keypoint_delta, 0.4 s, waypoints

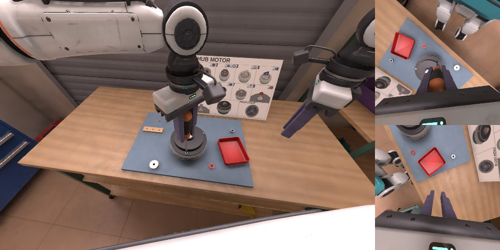R 311 300 241, 0 100 0, 61 1 79, 22. L -5 304 228, 0 100 0, -76 0 -65, 29. Base. Head -8 49. Camera 509, 0 75 66, 100 0 0

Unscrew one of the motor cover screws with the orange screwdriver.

R500499501 L500501499538500512461500488 B500500500
